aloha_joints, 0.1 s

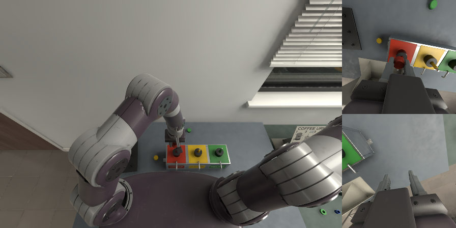R joints 65 19 47 108 2 5 -51, 178 -439 984, 1 -1 -100, -28 -96 0, 52. L joints -37 28 36 100 0 17 37, 334 -19 1000, 0 0 -100, 0 -100 0, 29. Torso joints 869. Base. Head 0 55. Camera 14 -2 1734, 57 0 -82, 0 -100 0
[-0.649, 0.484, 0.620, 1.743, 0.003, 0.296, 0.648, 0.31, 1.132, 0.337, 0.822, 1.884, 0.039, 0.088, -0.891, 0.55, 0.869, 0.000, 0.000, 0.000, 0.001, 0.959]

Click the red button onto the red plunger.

[-0.679, 0.481, 0.624, 1.749, 0.002, 0.290, 0.680, 0.24, 1.133, 0.338, 0.822, 1.884, 0.039, 0.089, -0.892, 0.55, 0.869, 0.000, 0.000, 0.000, 0.004, 0.960]
